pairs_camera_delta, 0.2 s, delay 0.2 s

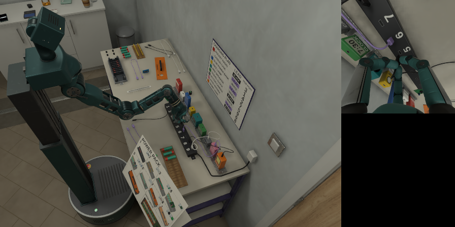R 65 44 1542, 13 60 79, -75 -45 48, 2, tips 0 -9 136, 11 6 153, -6 4 134. Base. Camera 1298, 1 -64 -77

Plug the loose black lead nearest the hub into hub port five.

position x=-1 y=+8 z=+7 rotation rx=-1.0 ry=-0.4 rz=+0.3 grip=-2 thumb thumb_x=+0 thumb_y=+12 thumb_z=-9 index index_x=+0 index_y=+0 index_z=+0 middle middle_x=+14 middle_y=-8 middle_z=-12 | base forward=+0 left=+0 turn_left=+0.0
